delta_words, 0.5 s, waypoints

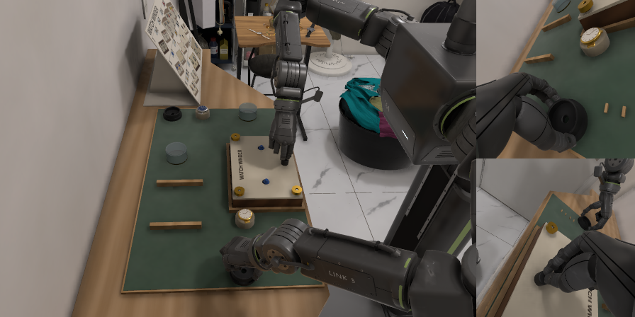R 141 631 725, 0 100 6, -13 6 -99, 0, tips 13 34 104, 20 42 105, 5 42 105, -8 34 55, -18 33 50. L 31 687 428, 0 100 0, 80 0 -60, 48, tips 12 -7 105, 20 -68 105, 5 -67 105, -8 -35 48, -18 -35 43. Base. Camera 1539, 2 67 75, 100 -3 0

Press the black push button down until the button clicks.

R right 1 down 13 away 1t501504498i499497499m500498499r500500496l500501497 L close 15t500492500i499504501m500504499r500500500l500500500 B500500500
